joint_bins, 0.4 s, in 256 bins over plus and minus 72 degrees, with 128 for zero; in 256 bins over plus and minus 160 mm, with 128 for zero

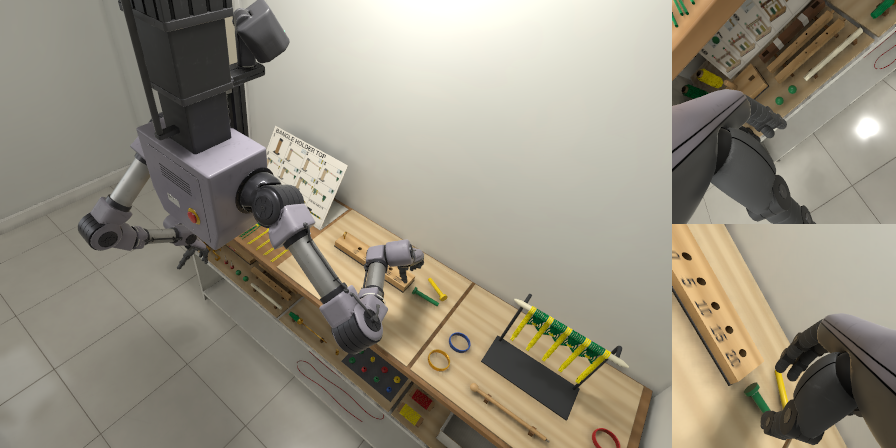R joints -27 62 122 29 -47 15, 410 -449 967, 9 -24 -97, 94 34 0, 43, tips 15 18 124, 23 76 125, 5 76 125, -11 40 66, -27 37 60. L joints -55 4 113 0 -44 0, 45 295 731, -39 6 -92, -92 4 39, 96, tips 15 12 123, 26 -105 124, 5 -106 125, -16 -106 122, -40 -102 103. Torso joints 539. Base. Camera -468 -768 2012, 59 43 -69, 64 -76 7

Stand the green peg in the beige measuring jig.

145 107 117 127 116 113 113 128 128 128 128 128 128 128 128 128 128 128 128 128 128 128 128 128 128 128 128 128 255 128 128 128 128 128 128 128 128 128 128 128 128 128 128 128 128 128 128 128
